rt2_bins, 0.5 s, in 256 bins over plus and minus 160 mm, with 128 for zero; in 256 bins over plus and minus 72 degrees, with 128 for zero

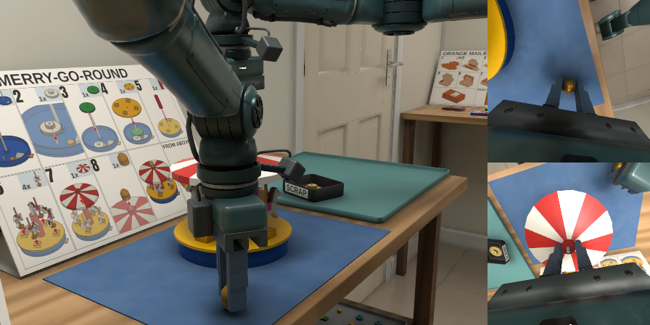R 505 33 159, 0 -1 -100, 0 100 -1, 25. L 389 184 20, -1 0 -100, -82 58 0, 25. Base. Camera 56 610 293, 58 -79 -22, -81 -59 -1

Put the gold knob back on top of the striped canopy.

0 128 128 128 128 128 128 254 128 127 141 128 128 128 253 128 128 128
